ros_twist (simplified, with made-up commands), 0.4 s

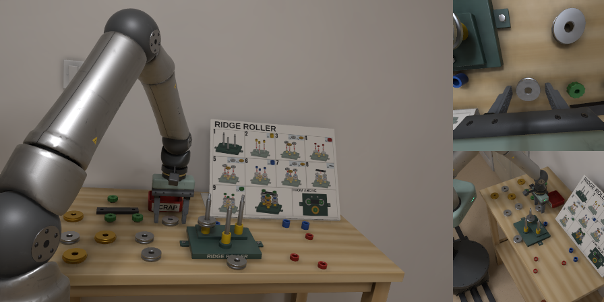R 546 163 854, 0 0 -100, -72 69 0, 64. Base. Camera -213 -494 1319, 81 53 -25, 57 -81 12

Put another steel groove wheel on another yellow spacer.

twist: {linear: {x: 0.000, y: 0.000, z: 0.000}, angular: {x: 0.00, y: 0.00, z: 0.00}}
gripper: {position: 0.034}
cmd_vel: {linear: {x: 0.000, y: 0.000}, angular: {z: 0.000}}
